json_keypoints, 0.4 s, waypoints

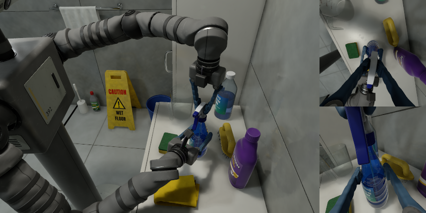R 627 -27 113, 57 78 -26, 81 -59 0, 59. L 624 -31 248, 0 0 -100, 81 -58 0, 14. Camera 498 -550 711, -3 76 -65, 100 0 -5
{"right": {"points": [559.0, -120.6, 143.9, 595.2, -3.7, 112.9, 658.8, -49.8, 112.9]}, "left": {"points": [623.7, -31.2, 368.0, 638.0, -40.9, 248.0, 610.2, -20.8, 248.0]}}

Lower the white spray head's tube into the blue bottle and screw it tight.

{"right": {"points": [568.9, -127.0, 143.8, 595.2, -8.3, 112.9, 658.5, -44.8, 112.9]}, "left": {"points": [623.8, -30.6, 366.8, 623.9, -40.9, 246.8, 624.5, -20.7, 246.8]}}
